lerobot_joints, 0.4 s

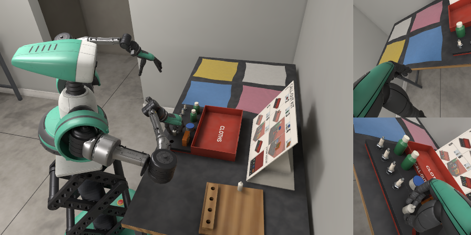R joints 80 36 -85 125 37 -89 83, 438 -17 47, 2 2 -100, 100 7 2, 18, tips 14 28 124, 24 61 125, 6 61 125, -10 43 56, -22 42 51. L joints 53 108 -34 130 88 -59 33, 420 357 190, 0 0 -100, -100 1 0, 96, tips 15 12 123, 21 -106 124, 4 -106 125, -13 -107 122, -28 -104 102. Torso joints 234. Base. Camera 174 -1024 975, 21 75 -63, 95 -31 -5
{"right_j1.pos": 80.0, "right_j2.pos": 36.0, "right_j3.pos": -84.8, "right_j4.pos": 125.2, "right_j5.pos": 37.3, "right_j6.pos": -88.7, "right_j7.pos": 83.5, "right_grip.pos": 19, "right_thumb_x.pos": 14.2, "right_thumb_y.pos": 28.0, "right_thumb_z.pos": 124.4, "right_index_x.pos": 23.7, "right_index_y.pos": 61.3, "right_index_z.pos": 125.4, "right_middle_x.pos": 5.9, "right_middle_y.pos": 60.9, "right_middle_z.pos": 124.8, "right_ring_x.pos": -9.7, "right_ring_y.pos": 42.8, "right_ring_z.pos": 55.7, "right_little_x.pos": -21.8, "right_little_y.pos": 41.7, "right_little_z.pos": 50.7, "left_j1.pos": 52.9, "left_j2.pos": 107.9, "left_j3.pos": -34.4, "left_j4.pos": 129.7, "left_j5.pos": 88.5, "left_j6.pos": -59.1, "left_j7.pos": 33.0, "left_grip.pos": 100, "left_thumb_x.pos": 15.1, "left_thumb_y.pos": 12.0, "left_thumb_z.pos": 123.1, "left_index_x.pos": 21.1, "left_index_y.pos": -105.7, "left_index_z.pos": 124.2, "left_middle_x.pos": 4.0, "left_middle_y.pos": -106.2, "left_middle_z.pos": 125.3, "left_ring_x.pos": -12.5, "left_ring_y.pos": -106.9, "left_ring_z.pos": 121.5, "left_little_x.pos": -28.1, "left_little_y.pos": -104.4, "left_little_z.pos": 102.2, "t1.pos": 233.6, "forward.pos": 0.0, "left.pos": 0.0, "turn_left.pos": 0.0}

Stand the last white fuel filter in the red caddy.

{"right_j1.pos": 79.9, "right_j2.pos": 36.0, "right_j3.pos": -84.8, "right_j4.pos": 125.2, "right_j5.pos": 37.3, "right_j6.pos": -88.6, "right_j7.pos": 83.5, "right_grip.pos": 31, "right_thumb_x.pos": 14.7, "right_thumb_y.pos": 23.8, "right_thumb_z.pos": 124.4, "right_index_x.pos": 23.7, "right_index_y.pos": 67.9, "right_index_z.pos": 125.6, "right_middle_x.pos": 5.9, "right_middle_y.pos": 69.3, "right_middle_z.pos": 124.9, "right_ring_x.pos": -9.7, "right_ring_y.pos": 40.8, "right_ring_z.pos": 61.7, "right_little_x.pos": -20.9, "right_little_y.pos": 39.5, "right_little_z.pos": 55.8, "left_j1.pos": 52.9, "left_j2.pos": 107.9, "left_j3.pos": -34.4, "left_j4.pos": 129.7, "left_j5.pos": 88.5, "left_j6.pos": -59.1, "left_j7.pos": 33.0, "left_grip.pos": 100, "left_thumb_x.pos": 15.1, "left_thumb_y.pos": 12.0, "left_thumb_z.pos": 123.1, "left_index_x.pos": 21.1, "left_index_y.pos": -105.7, "left_index_z.pos": 124.2, "left_middle_x.pos": 4.0, "left_middle_y.pos": -106.2, "left_middle_z.pos": 125.3, "left_ring_x.pos": -12.5, "left_ring_y.pos": -106.9, "left_ring_z.pos": 121.5, "left_little_x.pos": -28.1, "left_little_y.pos": -104.4, "left_little_z.pos": 102.2, "t1.pos": 233.6, "forward.pos": 0.0, "left.pos": -0.2, "turn_left.pos": 0.0}
